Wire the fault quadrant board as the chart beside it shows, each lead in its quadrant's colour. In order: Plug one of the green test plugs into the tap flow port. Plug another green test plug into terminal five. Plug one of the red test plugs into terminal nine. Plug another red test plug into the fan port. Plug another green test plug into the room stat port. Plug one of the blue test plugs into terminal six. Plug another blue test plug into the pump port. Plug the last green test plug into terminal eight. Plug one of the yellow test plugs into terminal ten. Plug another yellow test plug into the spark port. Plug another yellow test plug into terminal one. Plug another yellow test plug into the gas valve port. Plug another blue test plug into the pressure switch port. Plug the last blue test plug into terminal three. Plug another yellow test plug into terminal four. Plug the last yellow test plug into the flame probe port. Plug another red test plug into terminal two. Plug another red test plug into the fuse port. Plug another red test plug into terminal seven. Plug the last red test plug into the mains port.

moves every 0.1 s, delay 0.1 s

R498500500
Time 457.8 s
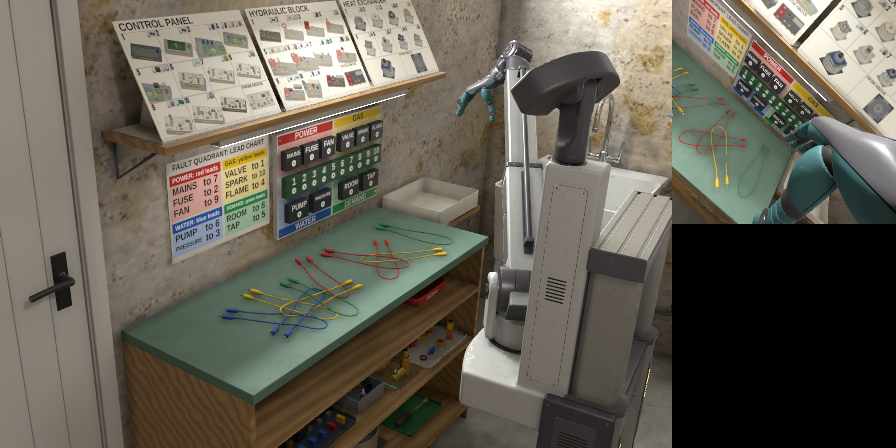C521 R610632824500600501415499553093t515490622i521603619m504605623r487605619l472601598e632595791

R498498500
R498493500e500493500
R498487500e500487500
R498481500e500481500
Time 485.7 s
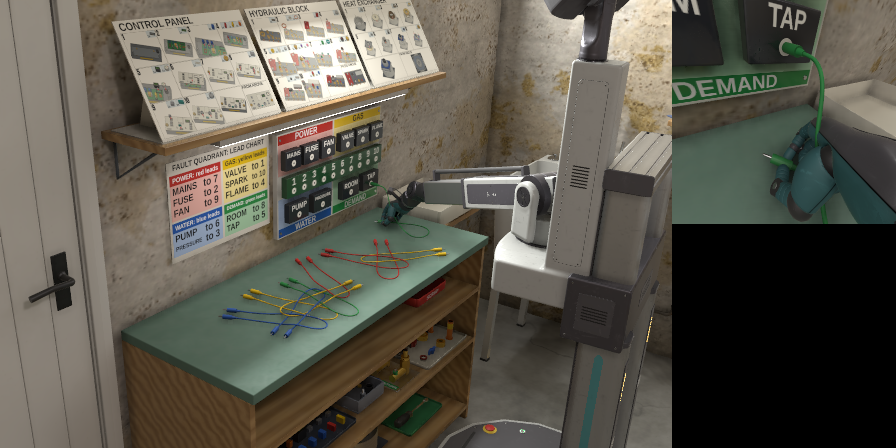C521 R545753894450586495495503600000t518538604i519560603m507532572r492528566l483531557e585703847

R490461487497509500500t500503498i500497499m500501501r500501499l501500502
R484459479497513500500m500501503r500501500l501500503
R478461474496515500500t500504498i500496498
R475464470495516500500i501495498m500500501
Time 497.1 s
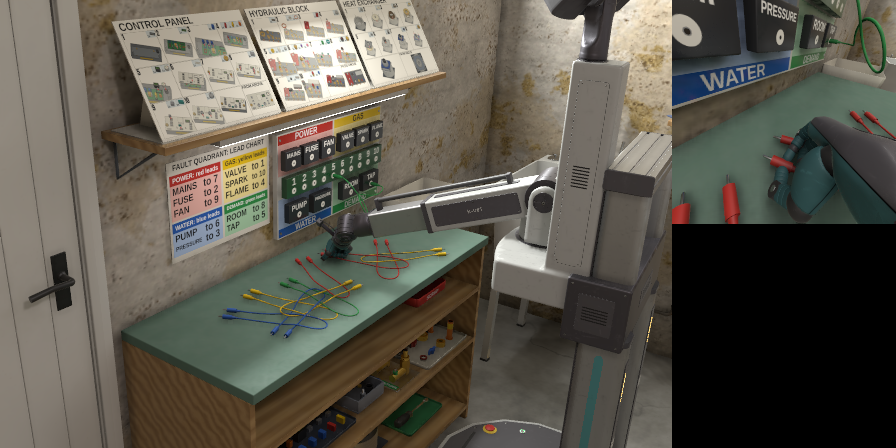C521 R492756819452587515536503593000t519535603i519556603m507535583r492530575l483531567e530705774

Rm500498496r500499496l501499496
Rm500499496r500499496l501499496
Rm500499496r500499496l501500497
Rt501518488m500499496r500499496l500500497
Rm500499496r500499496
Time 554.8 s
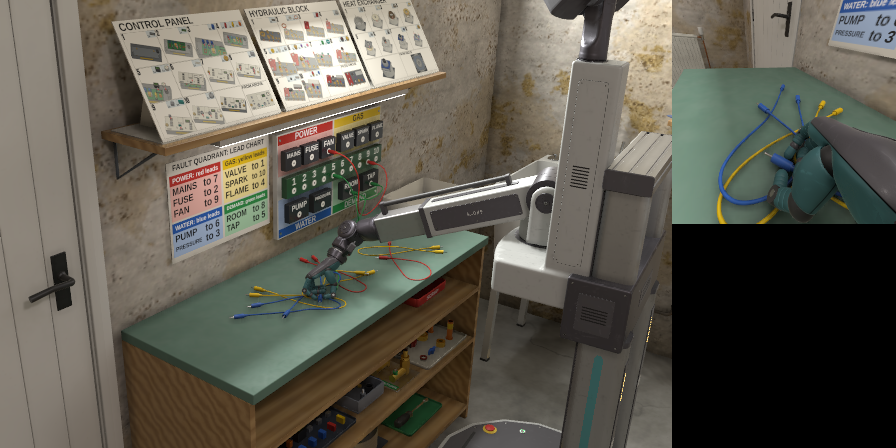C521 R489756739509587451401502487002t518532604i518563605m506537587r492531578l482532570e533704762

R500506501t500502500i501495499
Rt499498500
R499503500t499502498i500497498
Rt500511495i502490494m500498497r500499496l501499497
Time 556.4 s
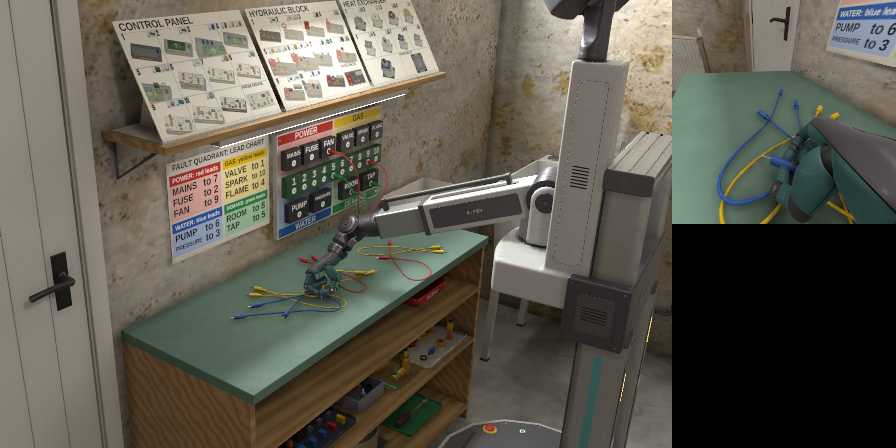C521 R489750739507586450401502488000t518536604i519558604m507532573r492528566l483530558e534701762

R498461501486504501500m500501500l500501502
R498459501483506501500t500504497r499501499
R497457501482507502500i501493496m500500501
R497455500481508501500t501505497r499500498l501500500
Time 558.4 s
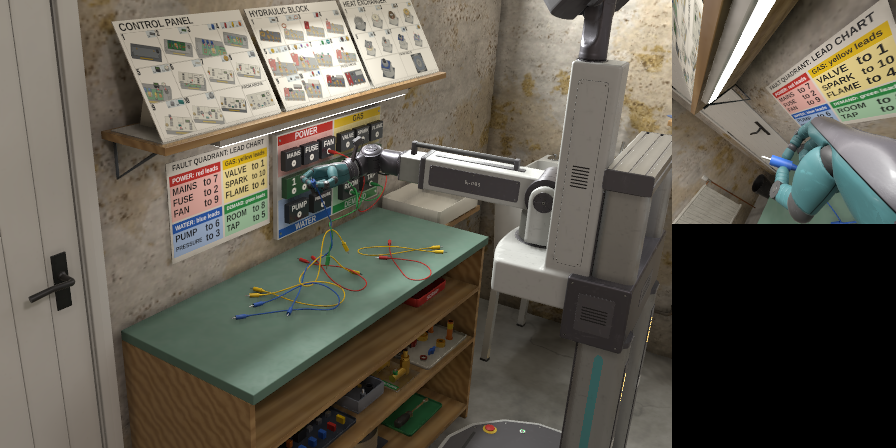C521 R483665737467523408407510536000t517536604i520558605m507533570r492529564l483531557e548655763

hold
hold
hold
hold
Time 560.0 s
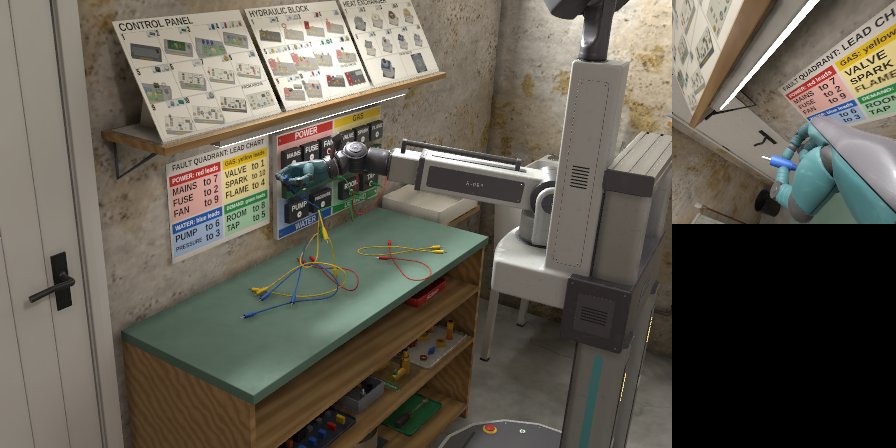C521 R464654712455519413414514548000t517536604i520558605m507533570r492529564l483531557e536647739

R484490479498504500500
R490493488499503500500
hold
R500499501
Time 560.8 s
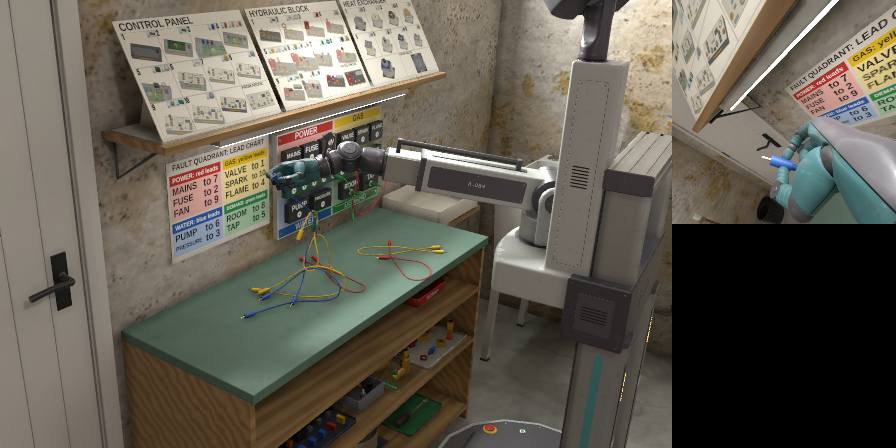C521 R458651705451518415416515552000t517536604i520558605m507533570r492529564l483531557e532644730

hold
hold
hold
hold
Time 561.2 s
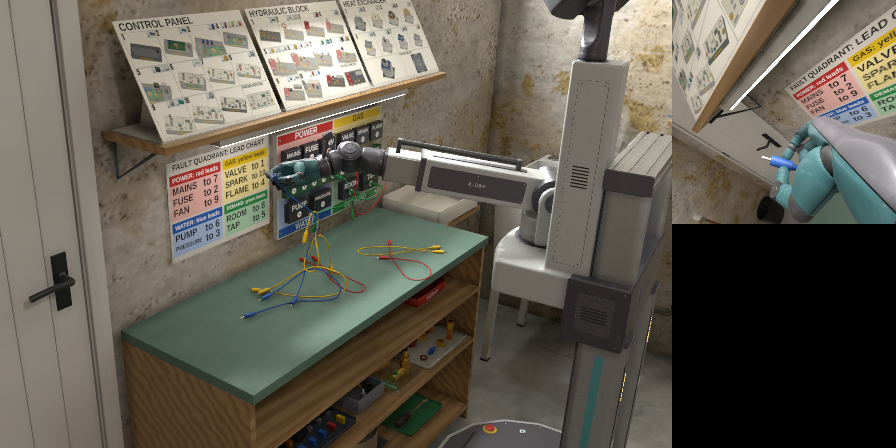C521 R458651705451518415416515552000t517536604i520558605m507533570r492529564l483531557e532644730

hold
hold
hold
hold
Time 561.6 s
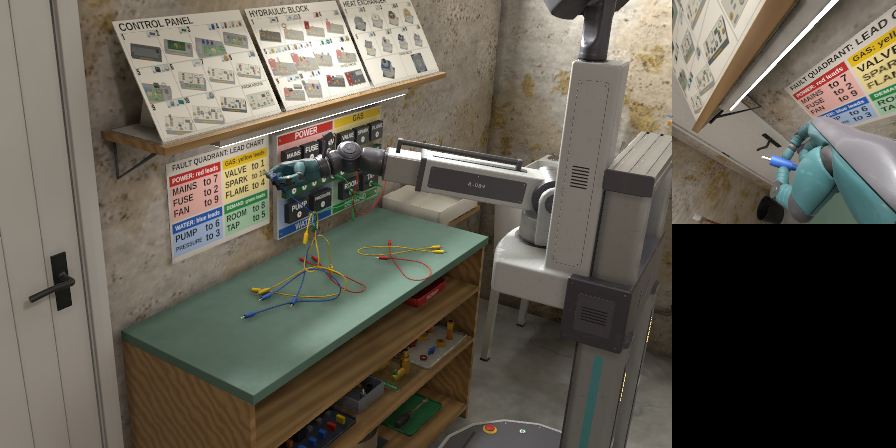C521 R458651705451518415416515552000t517536604i520558605m507533570r492529564l483531557e532644730

hold
hold
hold
hold
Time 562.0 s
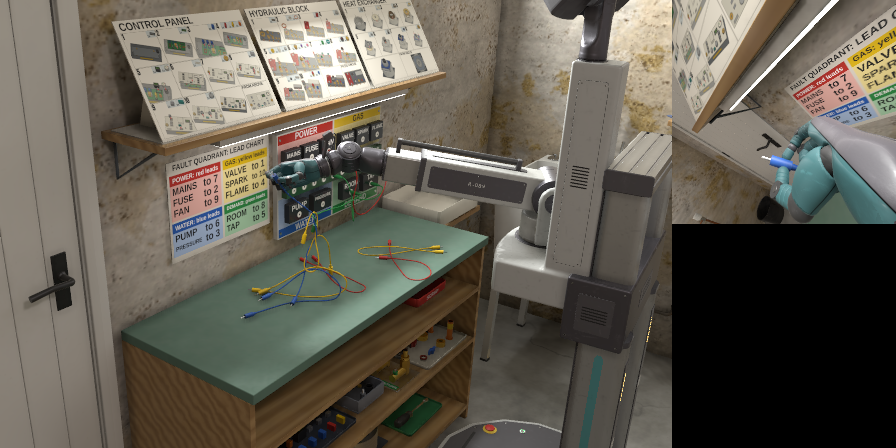C521 R458651705451518415416515552000t517536604i520558605m507533570r492529564l483531557e532644730

hold
hold
hold
hold
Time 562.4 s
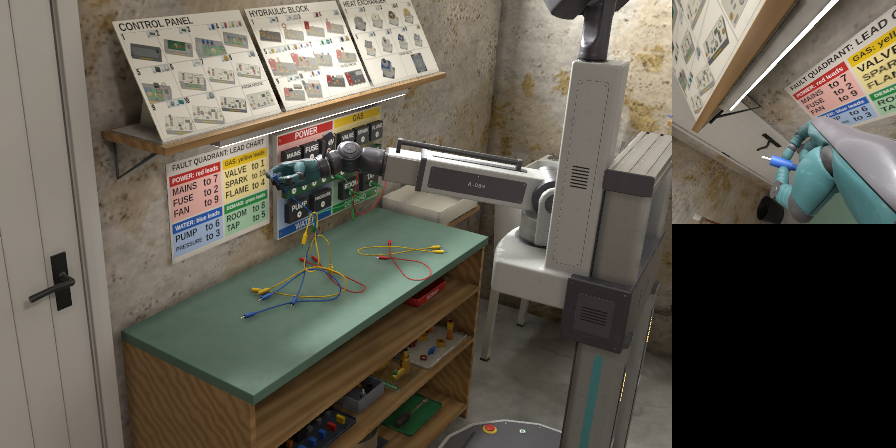C521 R458651705451518415416515552000t517536604i520558605m507533570r492529564l483531557e532644730

hold
hold
hold
hold
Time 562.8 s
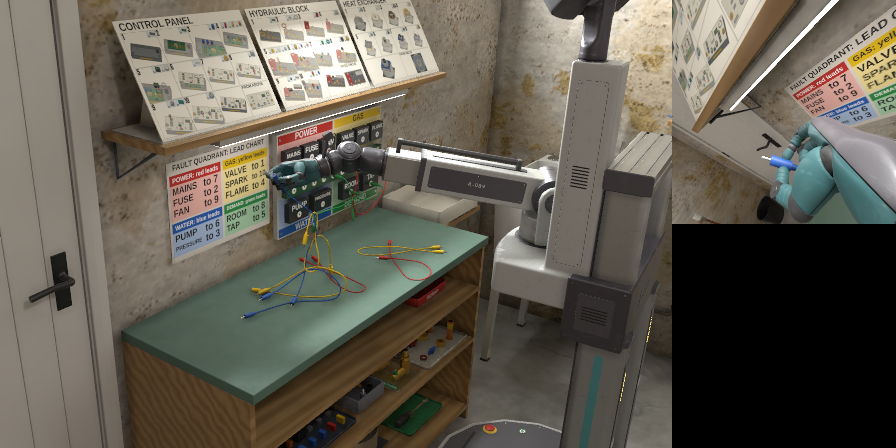C521 R458651705451518415416515552000t517536604i520558605m507533570r492529564l483531557e532644730

hold
hold
hold
hold
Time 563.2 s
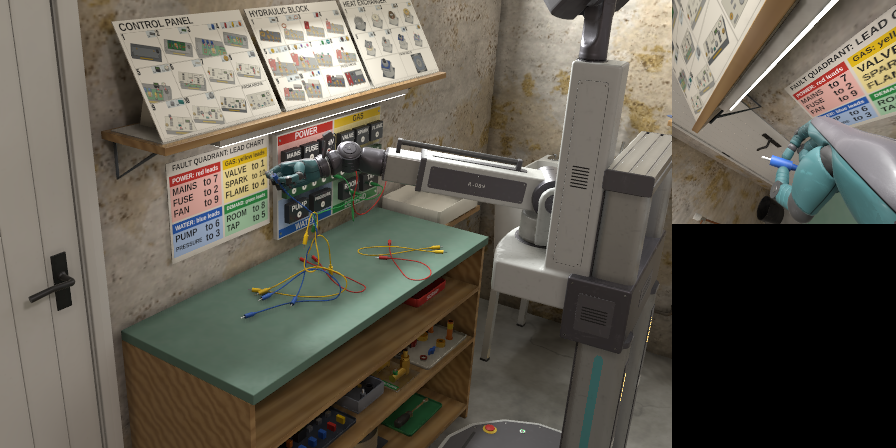C521 R458651705451518415416515552000t517536604i520558605m507533570r492529564l483531557e532644730

hold
hold
hold
hold
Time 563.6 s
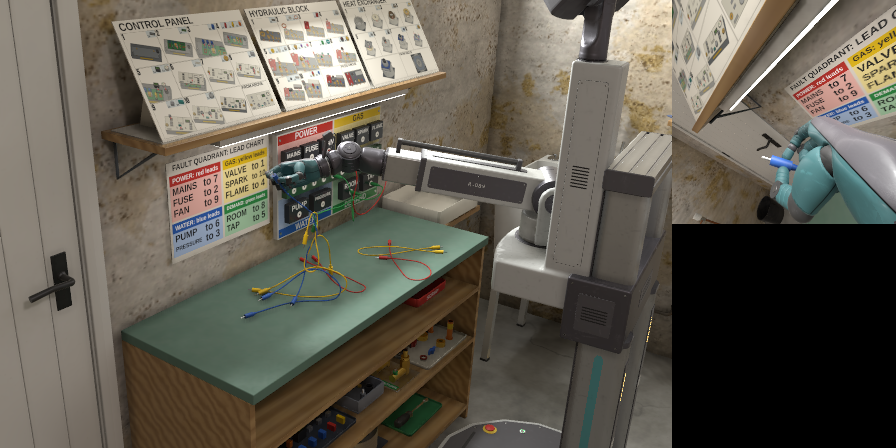C521 R458651705451518415416515552000t517536604i520558605m507533570r492529564l483531557e532644730

hold
hold
hold
hold
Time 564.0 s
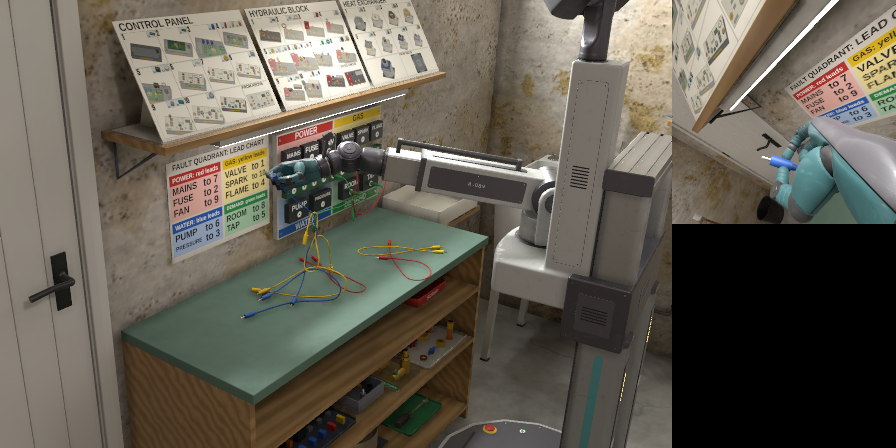C521 R458651705451518415416515552000t517536604i520558605m507533570r492529564l483531557e532644730

hold
R495497495
R491495489
R488493485
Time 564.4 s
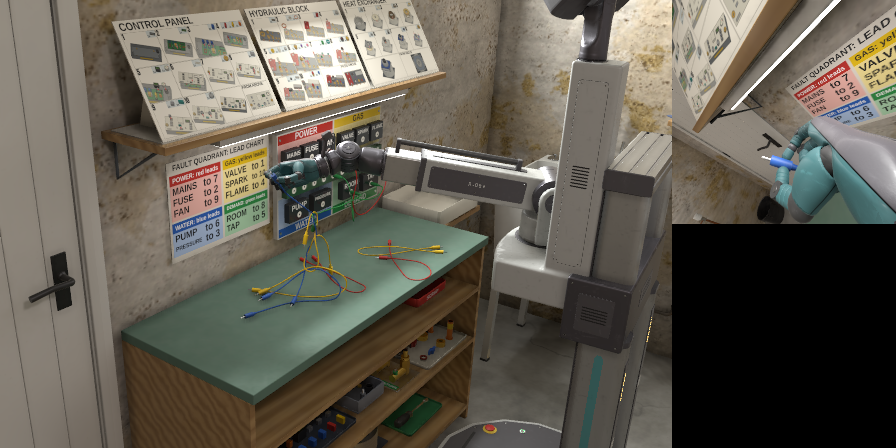C521 R457650703451518415416515552000t517536604i520558605m507533570r492529564l483531557e531644730

R487491483
R486491482
R486491482
R487491484
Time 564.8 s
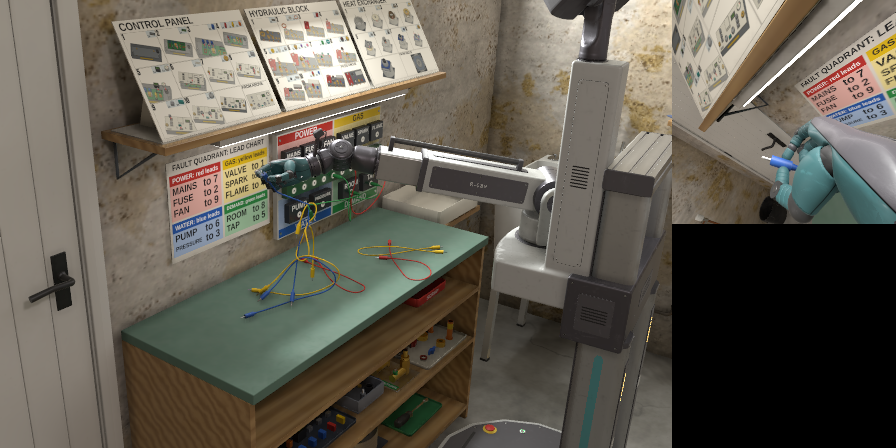C521 R451647696451518415416515552000t517536604i520558605m507533570r492529564l483531557e526641724

R489492486
R493496493
hold
hold
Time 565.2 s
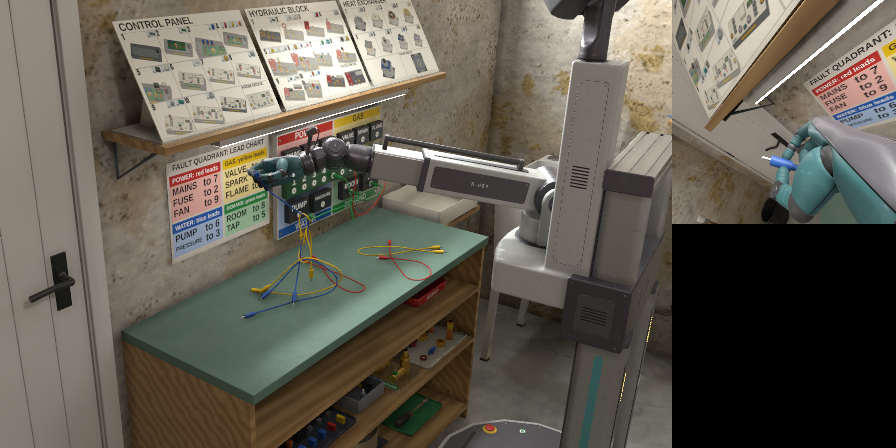C521 R447645691451518415416515552000t517536604i520558605m507533570r492529564l483531557e521639719

hold
hold
hold
hold
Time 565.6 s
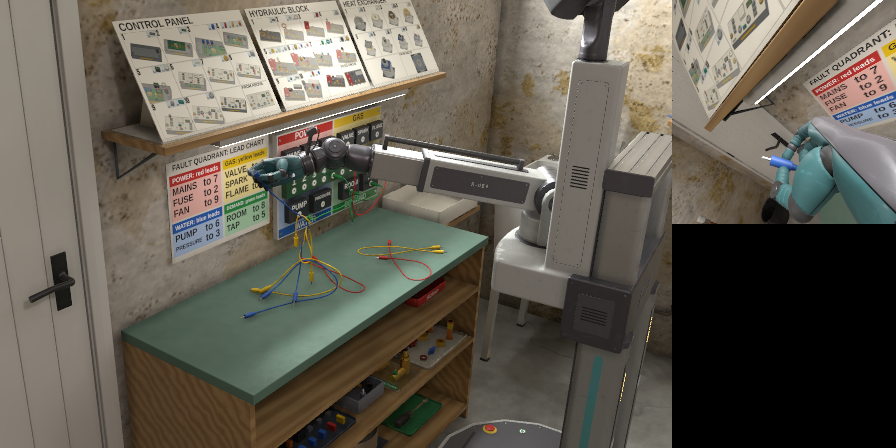C521 R448645691451518415416515552000t517536604i520558605m507533570r492529564l483531557e521639719

hold
R500499501
hold
hold
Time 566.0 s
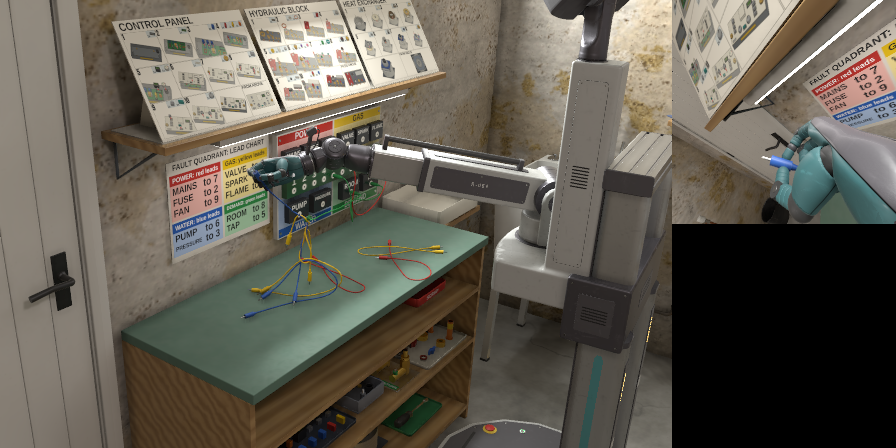C521 R448645691451518415416515552000t517536604i520558605m507533570r492529564l483531557e521639719

hold
hold
hold
hold
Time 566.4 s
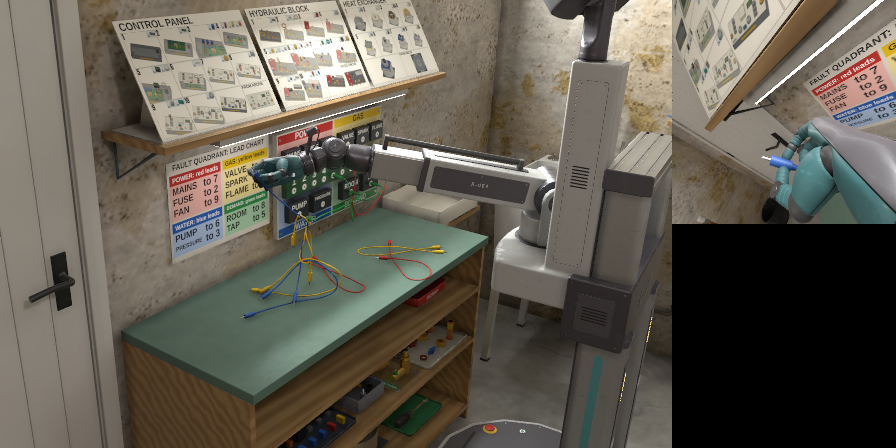C521 R448645691451518415416515552000t517536604i520558605m507533570r492529564l483531557e521639719

hold
hold
hold
hold
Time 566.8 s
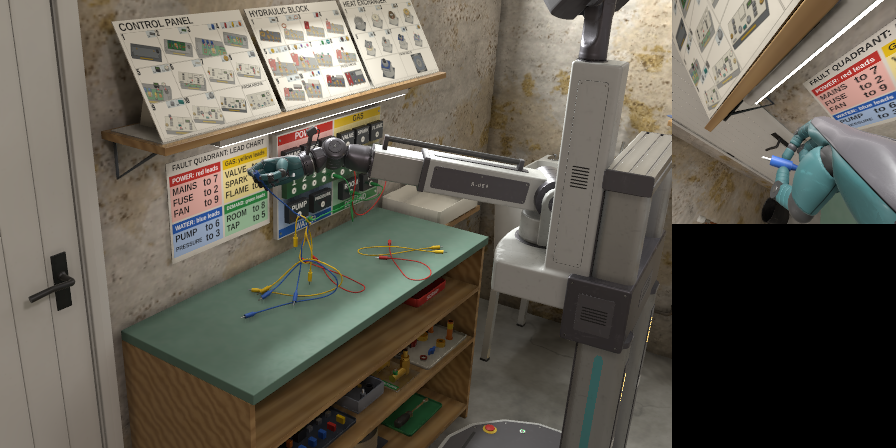C521 R448645691451518415416515552000t517536604i520558605m507533570r492529564l483531557e521639719

hold
hold
hold
hold
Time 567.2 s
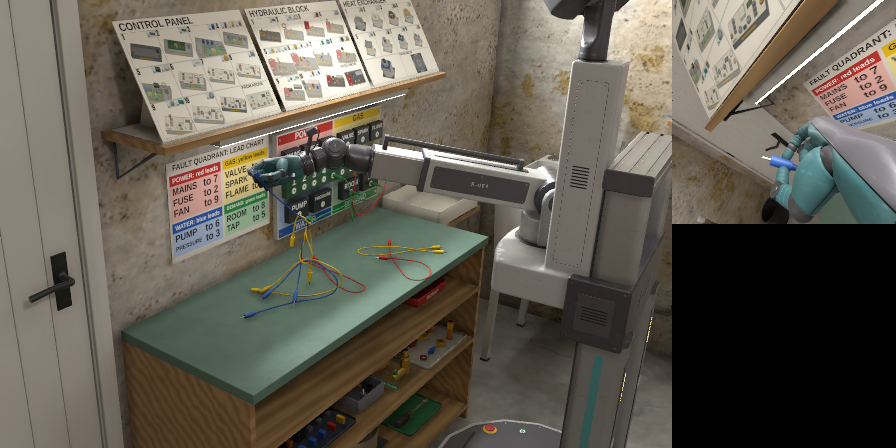C521 R448645691451518415416515552000t517536604i520558605m507533570r492529564l483531557e521639719

hold
hold
hold
hold
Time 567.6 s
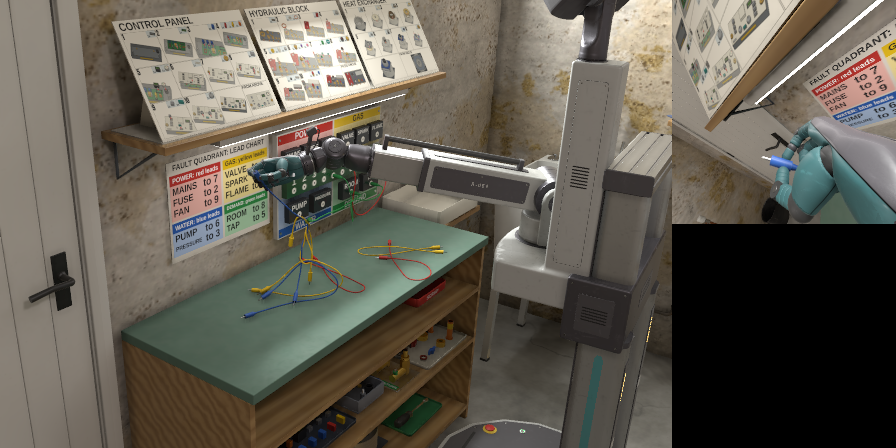C521 R448645691451518415416515552000t517536604i520558605m507533570r492529564l483531557e521639719

hold
hold
hold
hold
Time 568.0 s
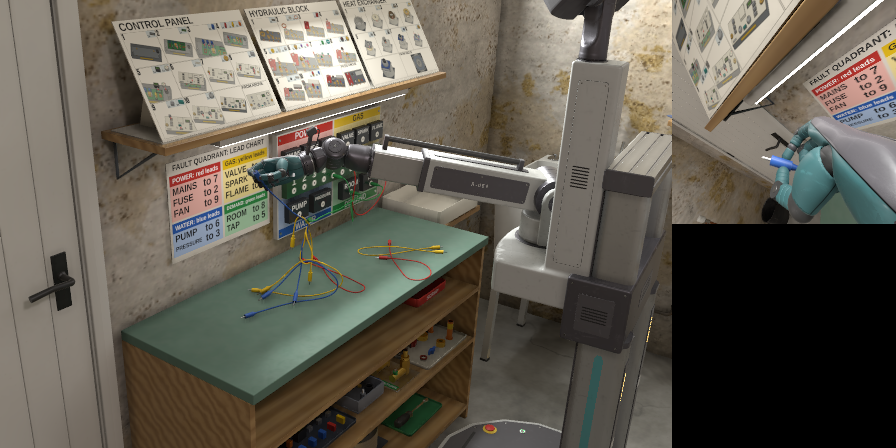C521 R448645691451518415416515552000t517536604i520558605m507533570r492529564l483531557e521639719

hold
hold
hold
hold
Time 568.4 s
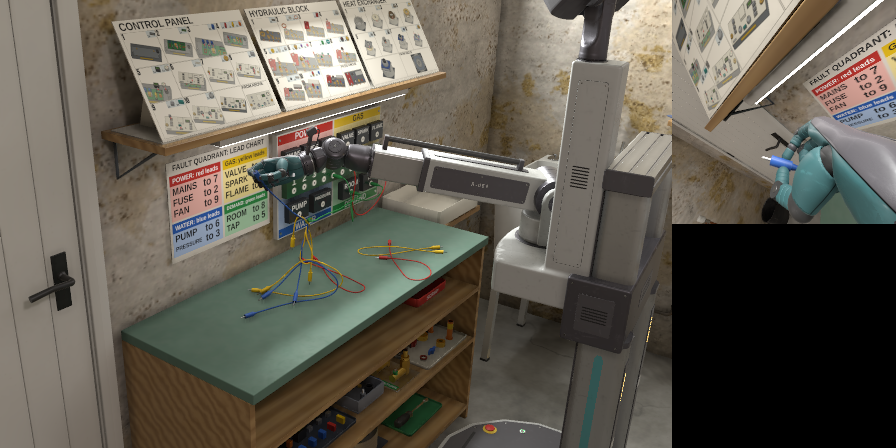C521 R448645691451518415416515552000t517536604i520558605m507533570r492529564l483531557e521639719

hold
hold
hold
hold
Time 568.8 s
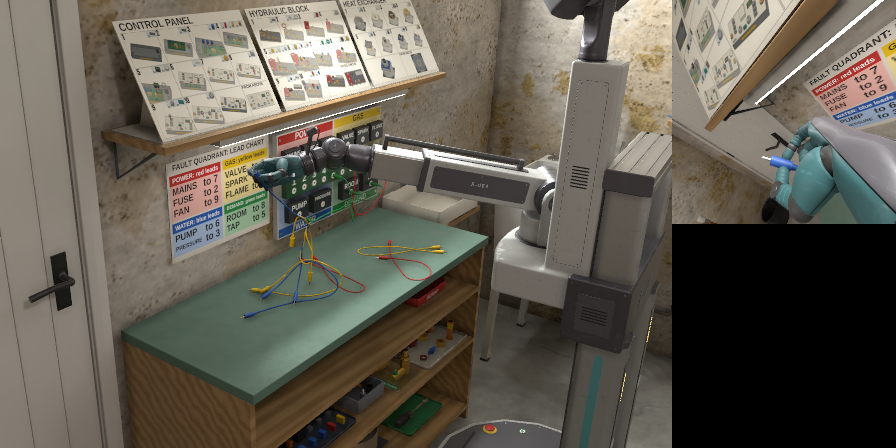C521 R448645691451518415416515552000t517536604i520558605m507533570r492529564l483531557e521639719

R496499495
R491497489
R488496485
R487496485
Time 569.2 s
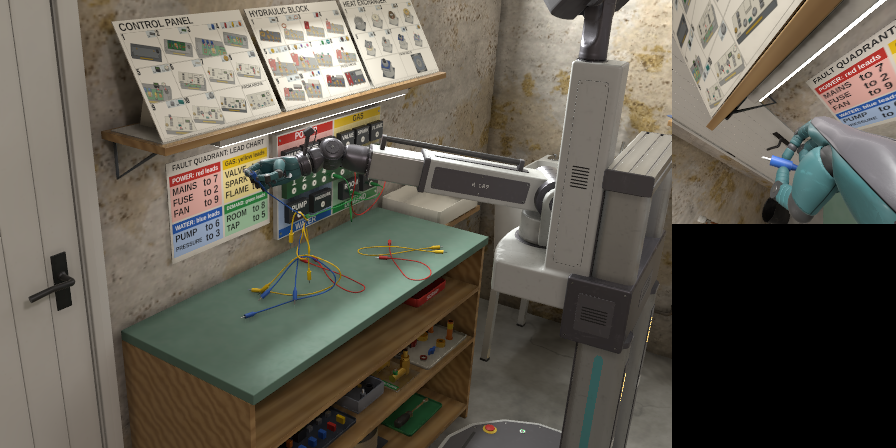C521 R445644688451518415416515552000t517536604i520558605m507533570r492529564l483531557e519638717

R488496485
R490496487
R494497493
hold
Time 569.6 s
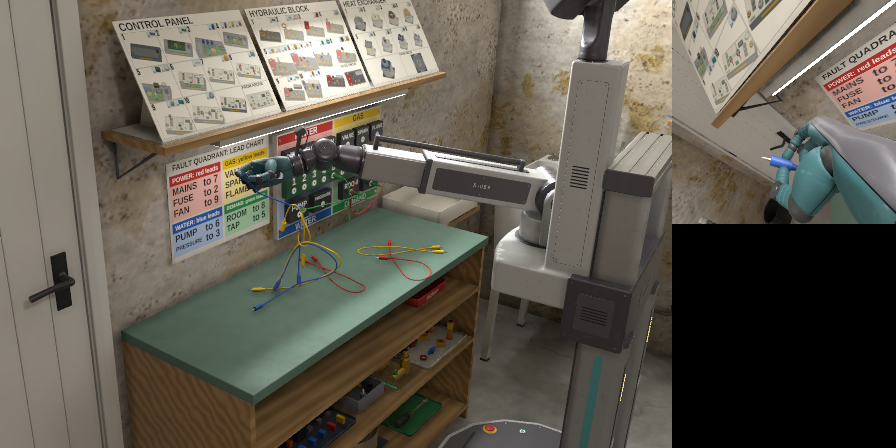C521 R441643682451518415416515552000t517536604i520558605m507533570r492529564l483531557e515637712

hold
hold
hold
hold
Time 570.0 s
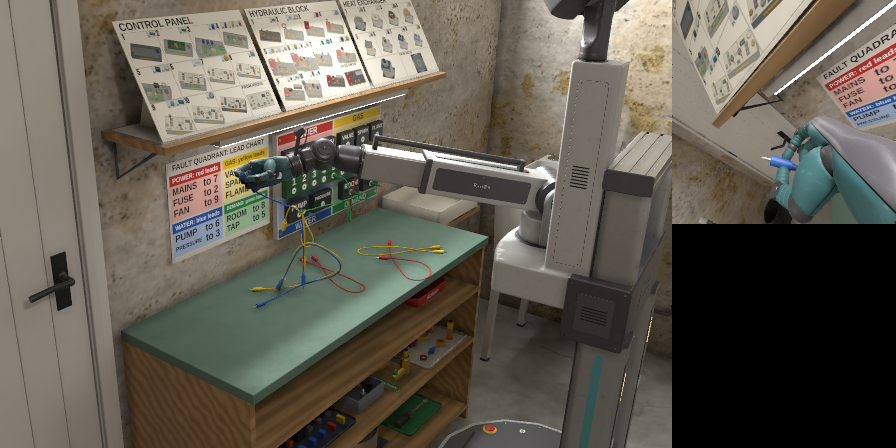C521 R440643681451518415416515552000t517536604i520558605m507533570r492529564l483531557e514637711

hold
hold
hold
hold
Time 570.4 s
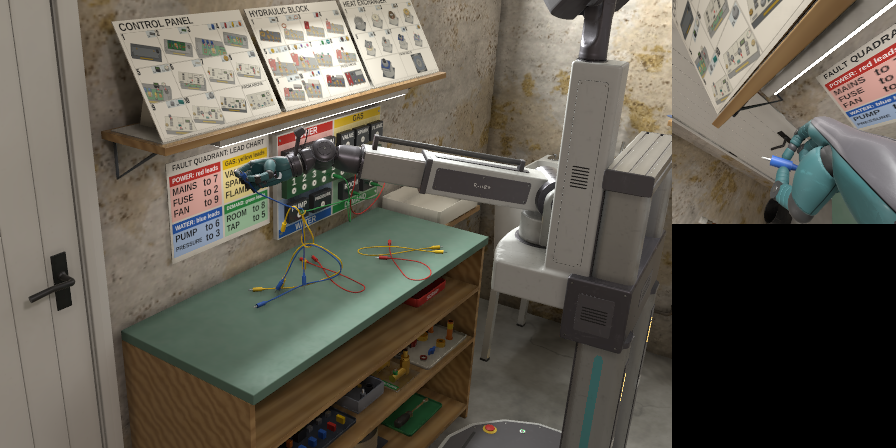C521 R440643681451518415416515552000t517536604i520558605m507533570r492529564l483531557e514637711

hold
hold
hold
hold
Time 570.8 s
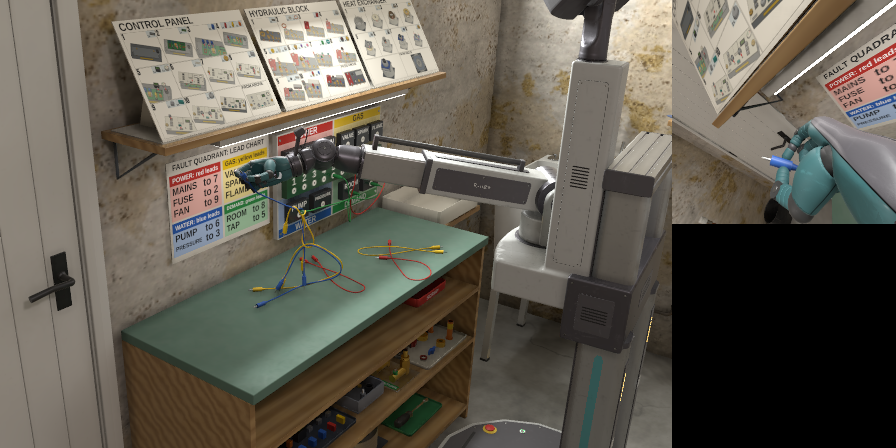C521 R440643681451518415416515552000t517536604i520558605m507533570r492529564l483531557e514637711

hold
hold
R500500501
hold
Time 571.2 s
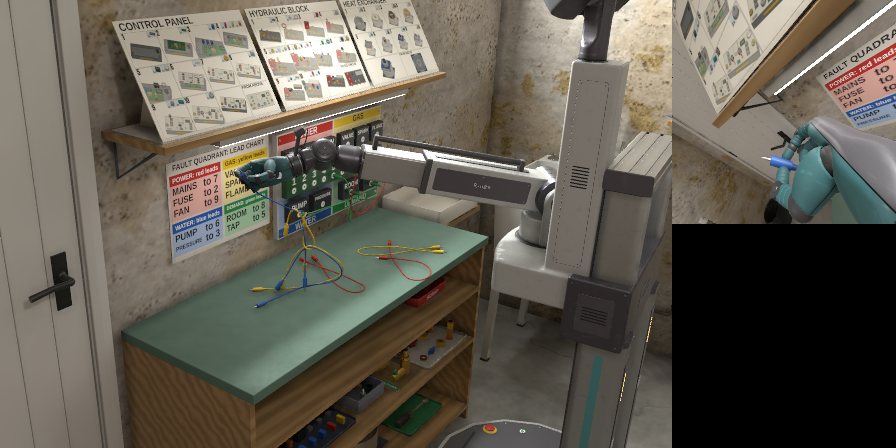C521 R440643681451518415416515552000t517536604i520558605m507533570r492529564l483531557e514637711

hold
hold
hold
hold
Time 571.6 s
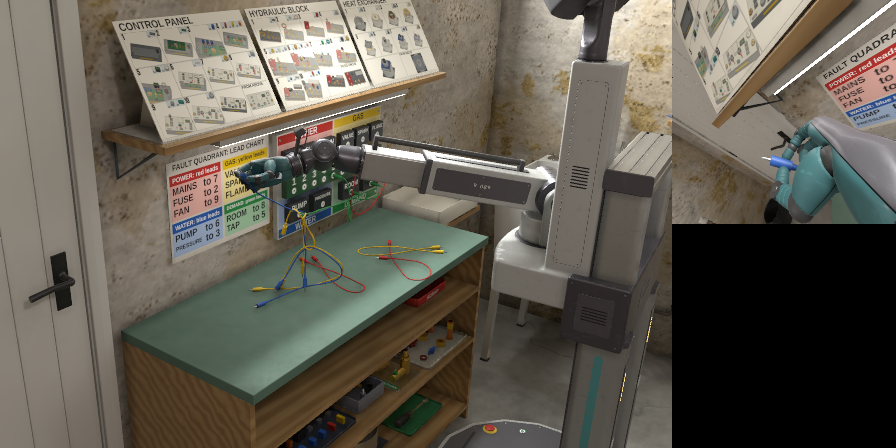C521 R440643681451518415416515552000t517536604i520558605m507533570r492529564l483531557e514637711

hold
hold
hold
hold
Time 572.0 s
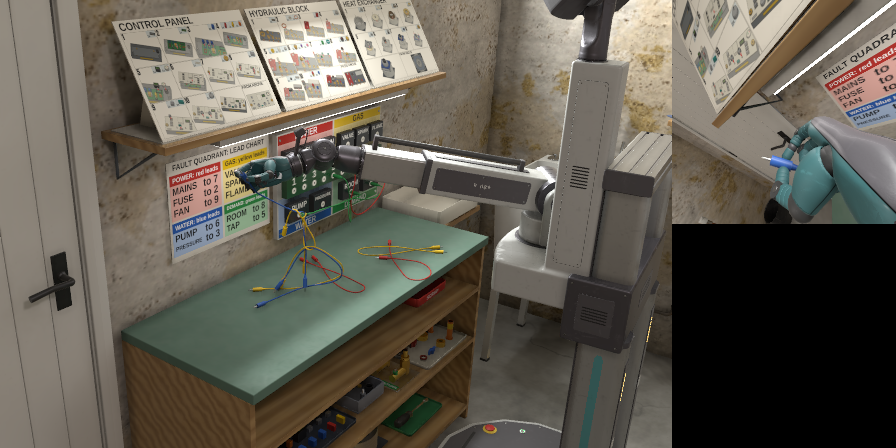C521 R440643681451518415416515552000t517536604i520558605m507533570r492529564l483531557e514637711

hold
hold
hold
hold
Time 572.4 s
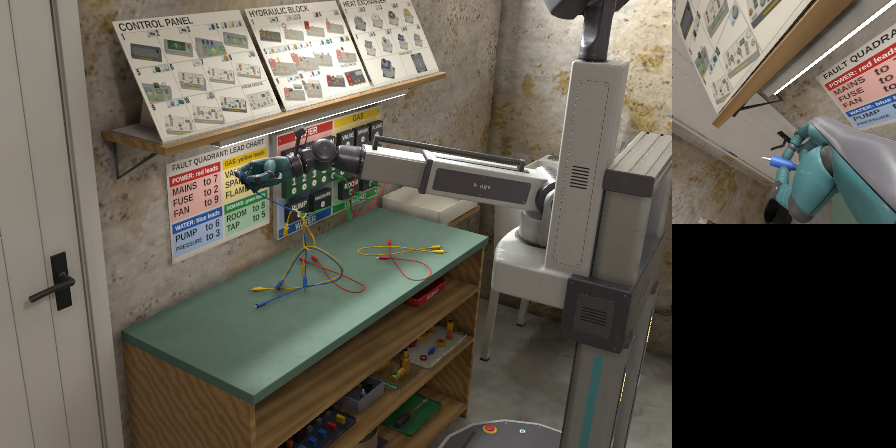C521 R440643681451518415416515552000t517536604i520558605m507533570r492529564l483531557e514637711

hold
hold
hold
hold
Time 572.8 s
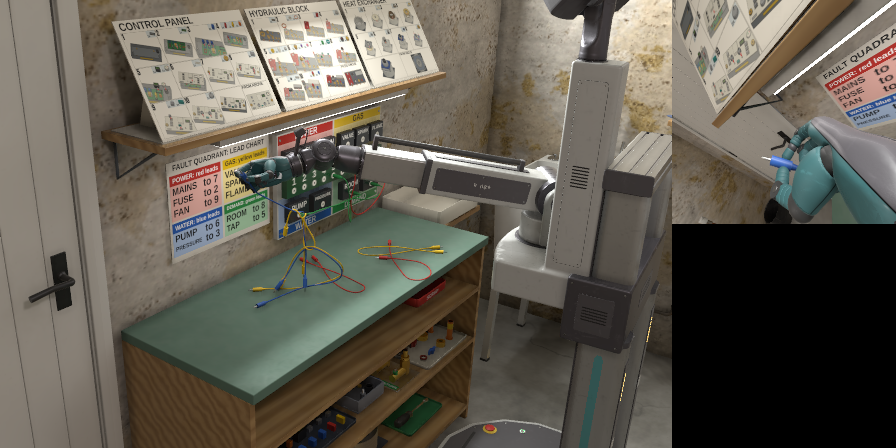C521 R440643681451518415416515552000t517536604i520558605m507533570r492529564l483531557e514637711

hold
hold
R499516500504498498500
R498534498509497497500
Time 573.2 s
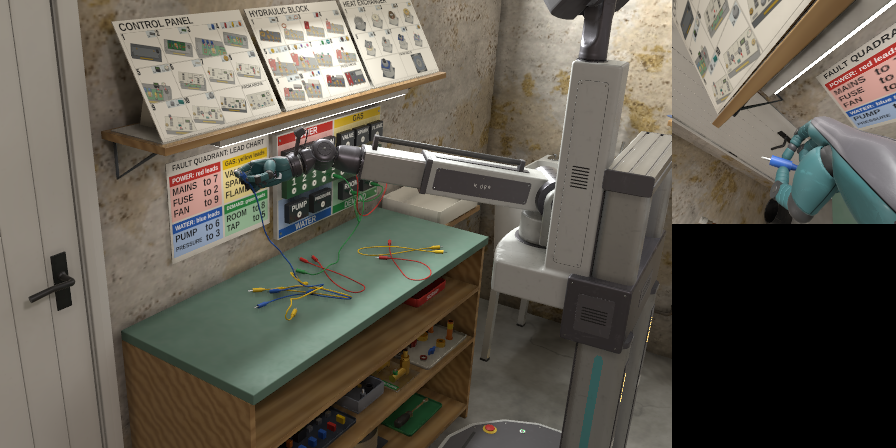C521 R440643681451518415416515552000t517536604i520558605m507533570r492529564l483531557e514637711

R496545496512496497500
R496547495513495496500
R497548495513495496500
R497548495513495496500
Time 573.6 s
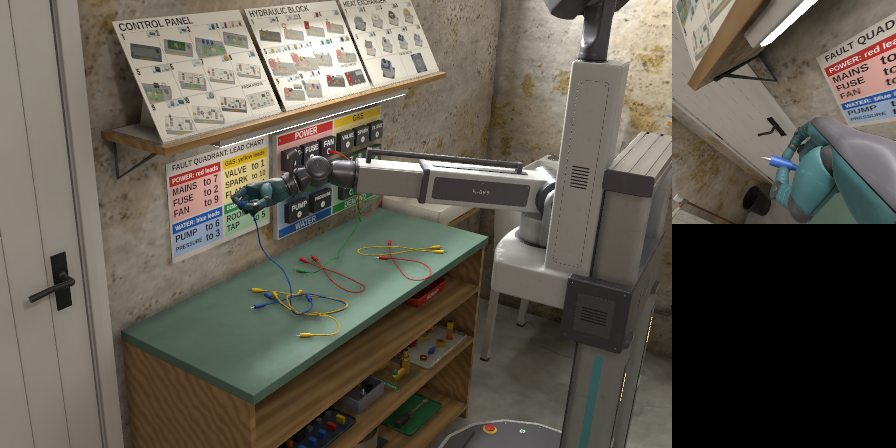C521 R439663679458535416413511548000t517536604i520558605m507533570r492529564l483531557e511646710

R497549495513495496500
R497549495514495496500
R497547496513496496500
R498545496513496496500
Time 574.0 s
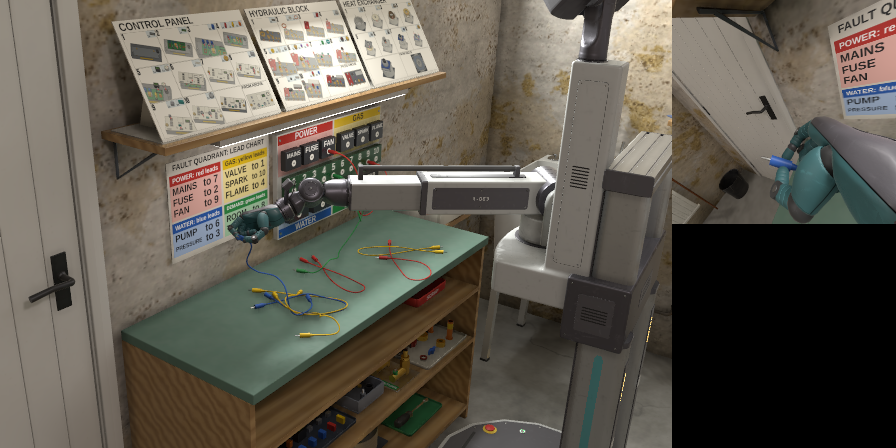C521 R438685676466553422410507543000t517536604i520558605m507533570r492529564l483531557e507657707

R499542497512496496500
R499541498511496496500
R499540499511496497500
R499540498511496497500
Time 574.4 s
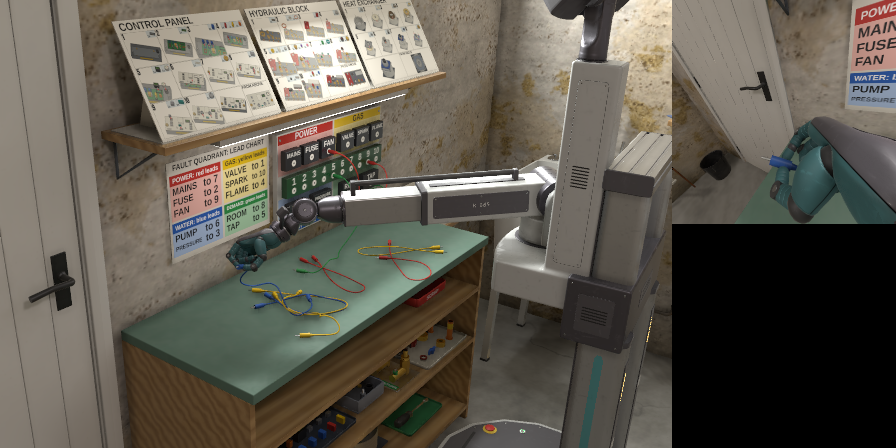C521 R438704675474567430408505539000t517536604i520558605m507533570r492529564l483531557e503668704

R499539498511496497500
R499540498511496496500
R500540498511497497500
R500540498511497497500
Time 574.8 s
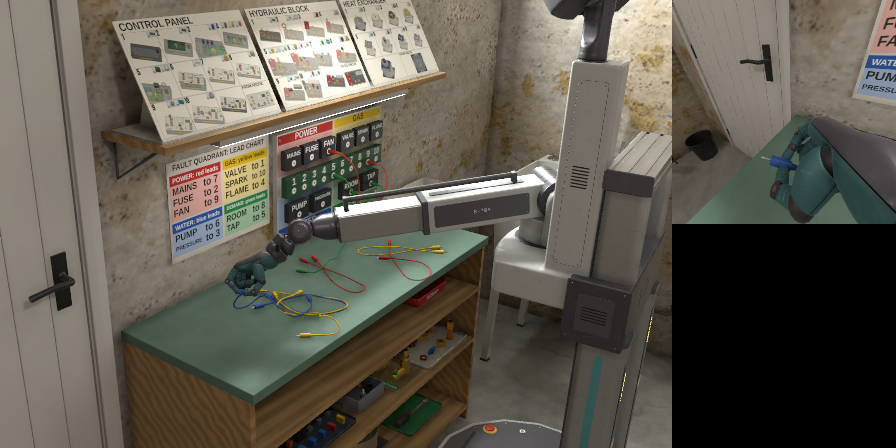C521 R438721674481578441406503534000t517536604i520558605m507533570r492529564l483531557e499678700

R499537498510497497500
R499532498509497497500
R500520499506498498500t501505497i500493496m500500499
Rt501506497
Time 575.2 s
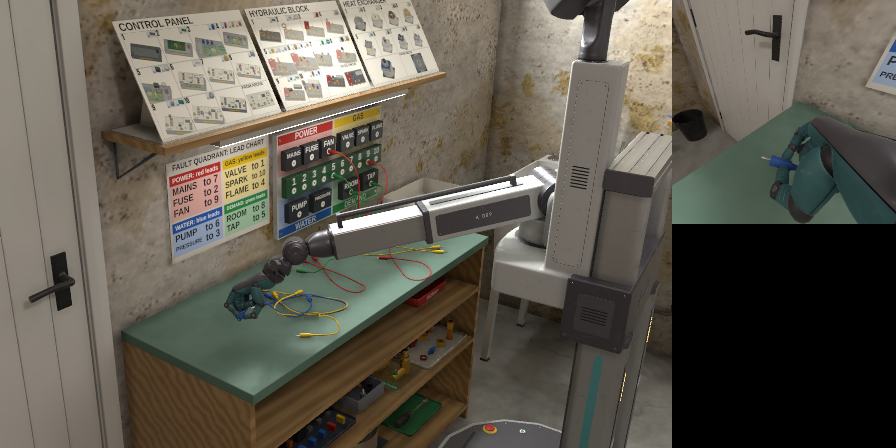C521 R438737673487586451405502530000t517536604i520558605m507533570r492529564l483531557e496688696

R500500502t500504498i500494497m500500501
Rt500503498i501496497m500500503r500501500l501500503
Rm500500505r499501502l501500504
Ri501495497m500501505r499500503l500500505
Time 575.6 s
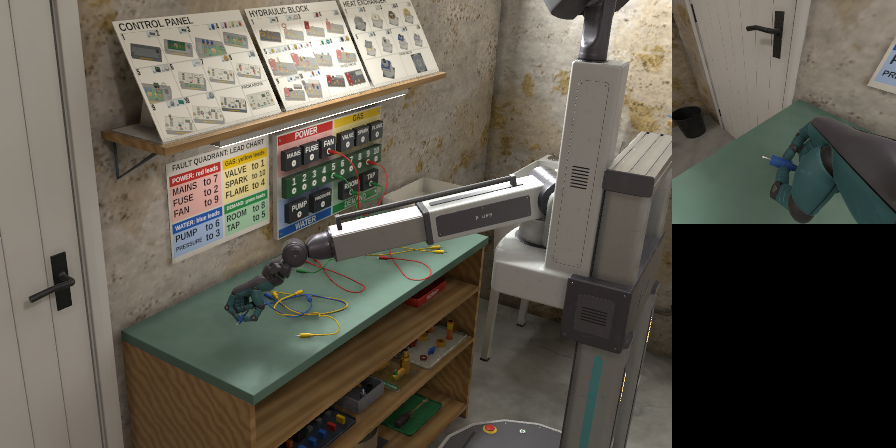C521 R438737673487587452405502530000t517536604i519559605m507533572r492529565l483531558e496689695

R500499501m500501504r499500502
hold
R500499501
hold
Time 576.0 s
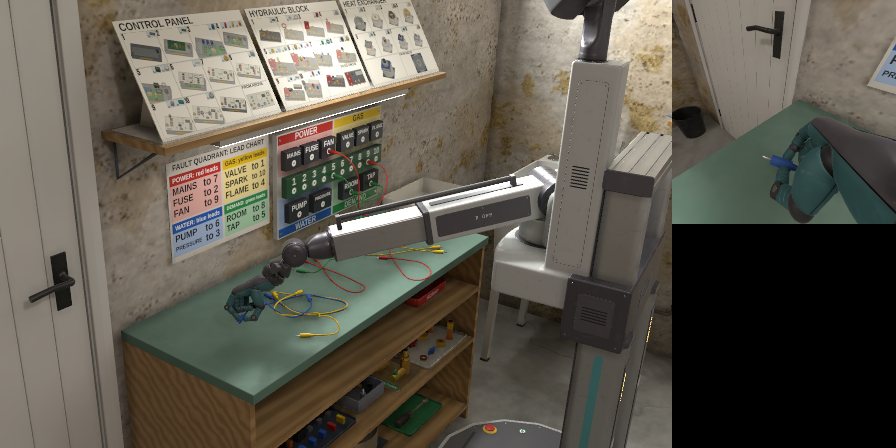C521 R438737673487587452405502530000t517536604i519559605m507533576r492529569l482531561e496689695

R500499501m500500501r500500501l501500502
hold
hold
hold
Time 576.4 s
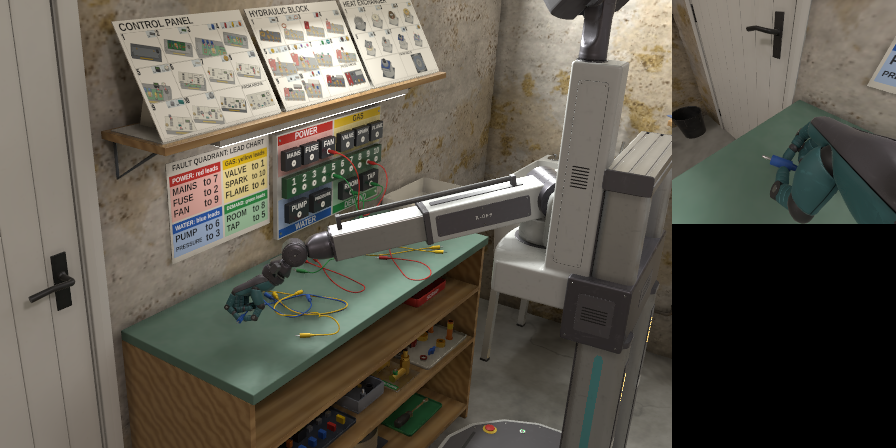C521 R438737673487587452405502530000t517536604i519559605m507533577r492530570l483531562e496689695

hold
R501495503498500501500
R503489505497501502500
R504486506496501503500
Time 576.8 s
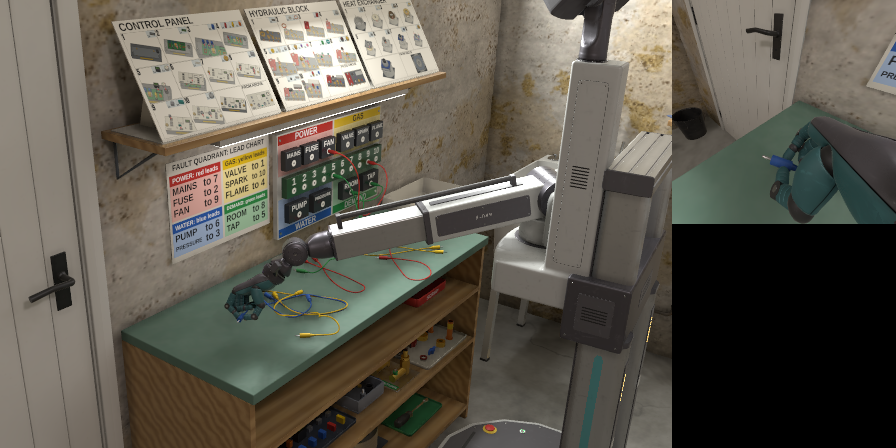C521 R438736673486586451405502530000t517536604i519559605m507533577r492530571l483531562e496689696

R505483507495502503500
R507473511491503505500
R510461516488505507500
R512456518487506508500
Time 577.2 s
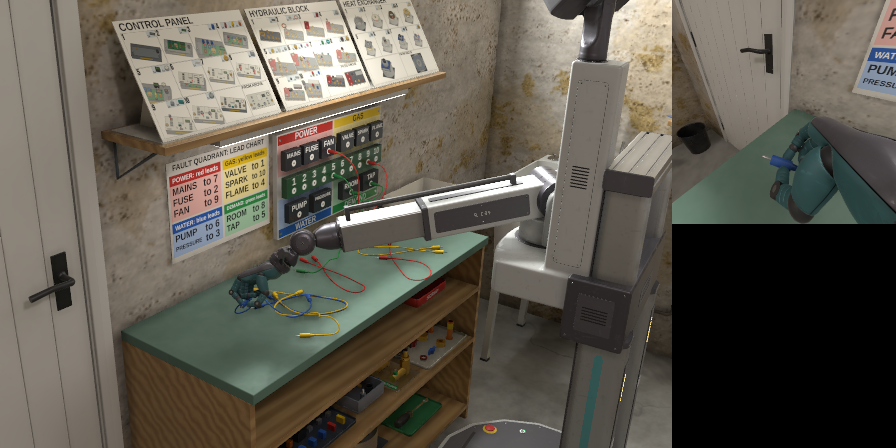C521 R440726677479580443406499534000t517536604i519559605m507533577r492530571l483531562e501685700

R513454517487507509500i501494497r500500498
R512454517487507508500t500504498m500500498r500500497l501500499
R512454517487508508500t501505497i502493496m500500497r500499496l501500498
R511455517487508507500m500499496r500499496l501500497
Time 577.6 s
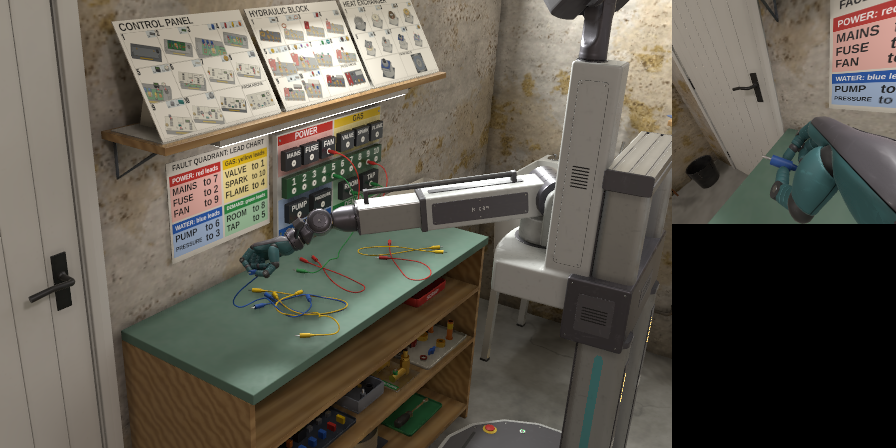C521 R445706683464565433410495544000t517536604i519559604m507533576r492530569l483530561e513675708

R511456516487509507500t501506497i501492496m500499496r500500496
R510454515488510507500m500499496r500500496l501501498
R510454514489510506500
R510454514489510506500r500500497l501500499
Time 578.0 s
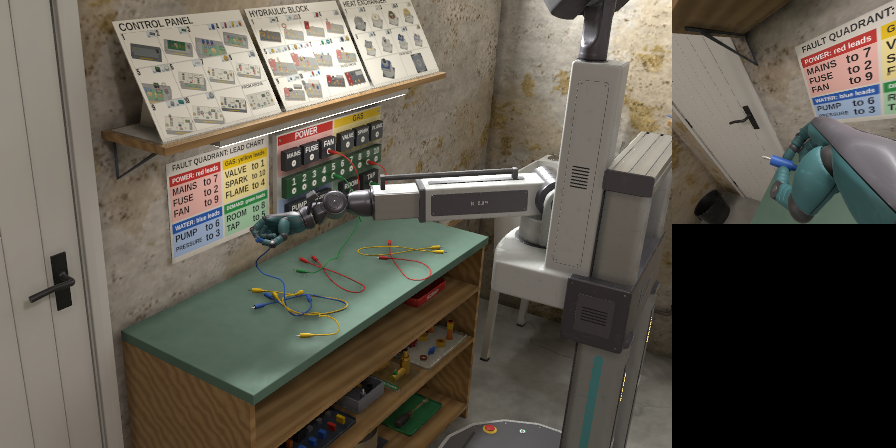C521 R449686689448548429418495557000t517536604i519558605m507532571r492529566l483531558e523666712

R510455514490510506500
R509454513490511505500
R508453513490511505500
R508453512491512505500
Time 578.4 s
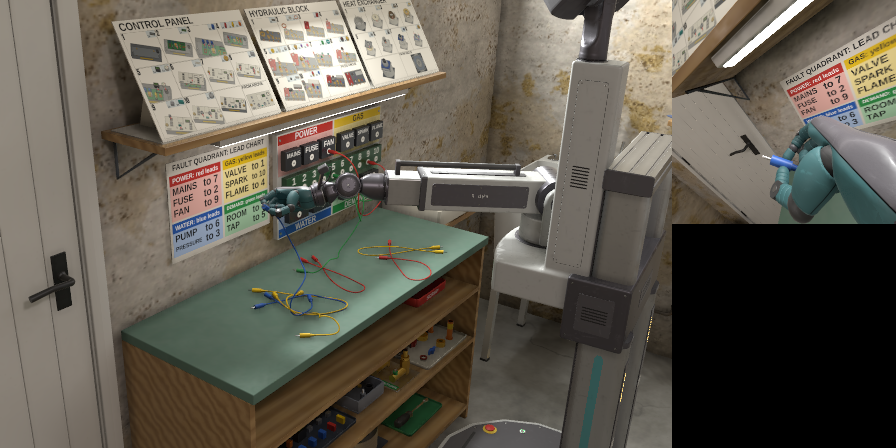C521 R453665695435534432428499569000t517536604i519558605m507532570r492529564l483531557e531655712

R508453511492512504500
R507453510493512504500
R506451511493513504500
R505451510494513505500
